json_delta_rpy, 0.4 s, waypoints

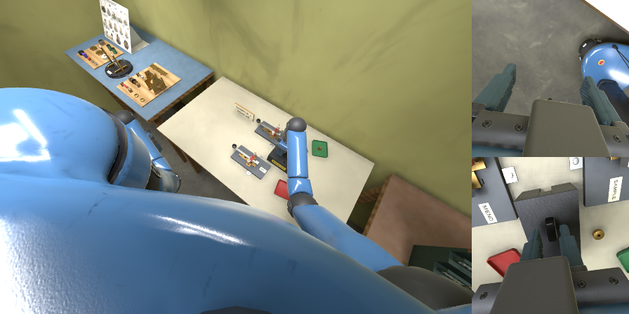R 547 -59 103, 0 0 -100, 96 -29 0, 27. L 300 596 123, 0 0 -100, 0 -100 0, 94. Base. Camera 88 23 855, 40 16 -90, 38 -93 0

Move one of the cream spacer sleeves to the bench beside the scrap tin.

{"right": {"position": {"x": -88.6, "y": 122.7, "z": 15.8}, "rotation": {"roll": -0.2, "pitch": 0.1, "yaw": -11.2}, "grip": 0.26}, "left": {"position": {"x": -0.2, "y": 0.1, "z": 0.0}}, "base": {"forward": 0.1, "left": 0.1, "turn_left": 0.0}}
